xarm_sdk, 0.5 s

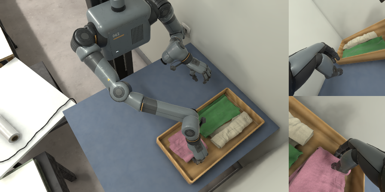R 734 6 841, -15 -1 -99, 99 4 -15, 19, tips 17 29 124, 25 64 125, 6 64 125, -14 64 121. L 450 244 944, 27 17 -95, -79 -53 -32, 29, tips 16 -24 124, 26 -70 125, 6 -70 125, -15 -70 121. Base. Camera 863 -362 1938, -43 26 -87, 54 84 -1
right.set_servo_cartesian([734.3, 6.0, 841.4, -171.4, 0.1, 92.1])
right.set_gripper_position(166)
right.move_thumb(17.0, 28.7, 124.0)
right.move_index(25.0, 64.0, 125.0)
right.move_middle(5.6, 64.0, 124.8)
right.move_ring(-14.1, 63.7, 121.0)
left.set_servo_cartesian([449.7, 243.6, 943.6, -161.6, -0.5, -56.5])
left.set_gripper_position(256)
left.move_thumb(16.4, -24.3, 123.7)
left.move_index(25.6, -69.8, 124.6)
left.move_middle(5.6, -69.7, 125.1)
left.move_ring(-14.6, -69.9, 121.0)
base.move(0.0, 0.0, 0.0)

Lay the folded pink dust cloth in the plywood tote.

right.set_servo_cartesian([741.2, 6.7, 844.8, -172.9, -0.1, 93.9])
right.set_gripper_position(275)
right.move_thumb(16.9, 23.1, 123.8)
right.move_index(25.2, 69.4, 124.8)
right.move_middle(5.6, 70.0, 124.7)
right.move_ring(-14.8, 69.9, 121.0)
left.set_servo_cartesian([449.7, 243.6, 943.5, -161.6, -0.5, -56.5])
left.set_gripper_position(255)
left.move_thumb(16.5, -24.8, 123.8)
left.move_index(25.5, -69.8, 124.6)
left.move_middle(5.6, -69.8, 125.1)
left.move_ring(-14.5, -69.7, 120.9)
base.move(-0.2, 0.0, 0.0)
